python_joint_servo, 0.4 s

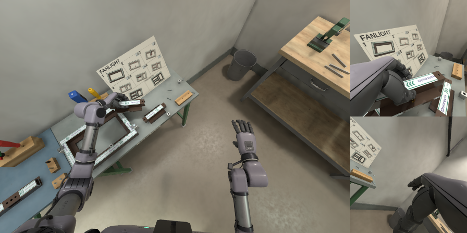R joints -32 9 129 0 -23 0, 402 -292 197, 61 -5 -79, 79 14 60, 96, tips 15 -12 123, 26 105 124, 5 106 125, -16 106 122, -40 102 103. L joints 6 26 101 46 -61 23, 541 320 160, 9 -55 -83, -99 -16 0, 25, tips 15 -28 124, 22 -67 125, 5 -67 125, -13 -67 122, -32 -66 109. Torso joints 608. Base. Camera 216 4 845, 36 3 -93, 8 -100 0
right.servo_j([-0.551, 0.151, 2.248, 0.000, -0.395, 0.005])
right.gripper.move(0.096)
right.move_thumb(0.015, -0.012, 0.123)
right.move_index(0.026, 0.105, 0.124)
right.move_middle(0.005, 0.106, 0.125)
right.move_ring(-0.016, 0.106, 0.122)
right.move_little(-0.040, 0.102, 0.103)
left.servo_j([0.108, 0.458, 1.755, 0.803, -1.058, 0.404])
left.gripper.move(0.025)
left.move_thumb(0.015, -0.028, 0.124)
left.move_index(0.022, -0.067, 0.125)
left.move_middle(0.005, -0.067, 0.125)
left.move_ring(-0.013, -0.067, 0.122)
left.move_little(-0.032, -0.066, 0.109)
torso.move(0.608)
base.move(0.000, 0.000, 0.000)

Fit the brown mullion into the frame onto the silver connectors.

right.servo_j([-0.549, 0.148, 2.247, -0.004, -0.395, 0.003])
left.servo_j([0.045, 0.770, 1.668, 1.385, -1.083, -0.026])
left.gripper.move(0.009)
left.move_thumb(0.017, -0.053, 0.115)
left.move_index(0.021, -0.053, 0.121)
left.move_middle(0.005, -0.060, 0.123)
left.move_ring(-0.013, -0.063, 0.121)
left.move_little(-0.033, -0.065, 0.109)
